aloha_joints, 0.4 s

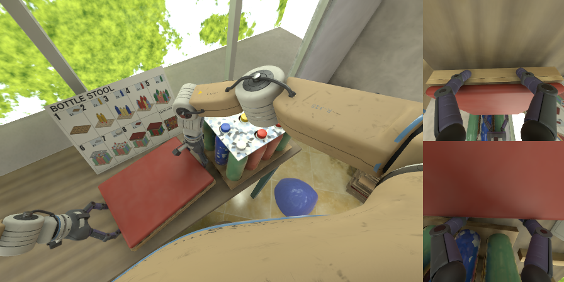R joints 73 -8 -114 42 -62 4 124, 427 -86 847, 0 2 -100, 94 34 0, 83, tips 0 -51 146, 0 50 147. L joints 68 55 -120 106 -22 -12 -33, 304 251 844, 14 -41 -90, 94 34 0, 84, tips 0 51 146, 0 -50 147. Torso joints 626. Base. Head -21 56. Camera 83 -23 1483, 52 -20 -83, -35 -94 0
[1.186, 0.964, -2.095, 1.858, -0.381, -0.207, -0.576, 0.67, 0.000, 0.051, 0.146, 0.000, -0.050, 0.147, 1.267, -0.139, -1.981, 0.728, -1.085, 0.068, 2.168, 0.66, 0.000, -0.051, 0.146, 0.000, 0.050, 0.147, 0.626, 0.000, 0.000, 0.000, -0.361, 0.980]

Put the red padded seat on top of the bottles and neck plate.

[1.200, 0.969, -2.082, 1.882, -0.382, -0.204, -0.565, 0.65, 0.000, 0.051, 0.147, 0.000, -0.049, 0.147, 1.281, -0.132, -1.955, 0.771, -1.100, 0.056, 2.194, 0.67, 0.000, -0.051, 0.146, 0.000, 0.050, 0.147, 0.626, 0.000, 0.000, 0.000, -0.361, 0.980]
